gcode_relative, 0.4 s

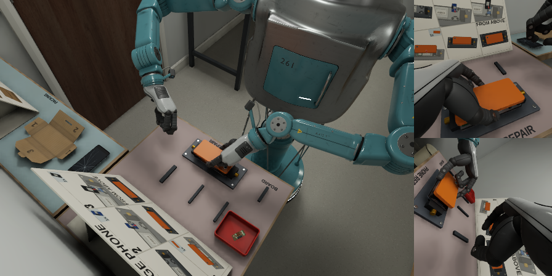R 496 -279 104, 43 13 -89, 42 85 32, 6, tips 18 32 106, 18 63 108, 6 44 74. L 463 -120 47, -8 -58 -81, -99 14 0, 35, tips 15 -13 125, 16 -82 125, 6 -44 63. Base. Camera 858 45 739, -52 -26 -81, -48 88 2

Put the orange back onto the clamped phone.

T1 G91 G1 X0.0 Y0.0 Z0.0 A0.0 B0.0 C0.0 S5.8
T2 G91 G1 X-0.4 Y0.3 Z-13.6 A-0.5 B0.1 C0.5 S19.6
